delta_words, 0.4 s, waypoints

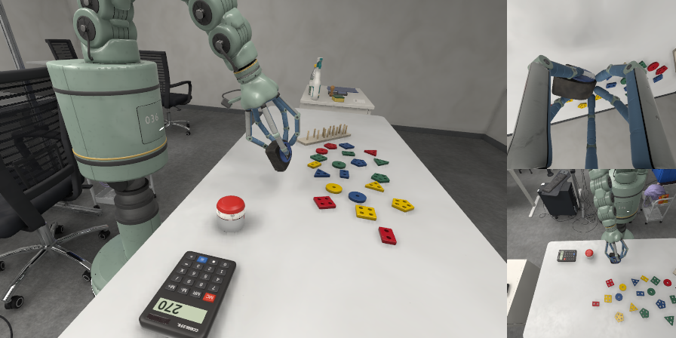R 90 239 620, 48 87 13, 82 -49 30, 30, tips 0 -33 190, 20 -7 187, 6 8 183, -12 17 187, -31 -10 190. Camera 365, 2 45 89, 100 -4 0

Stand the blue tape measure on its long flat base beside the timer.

R left 35 up 9 near 11 tipaway 22 cw 7 tipright 16 close 15t500516495i487500496m499497499r504488496l525505492
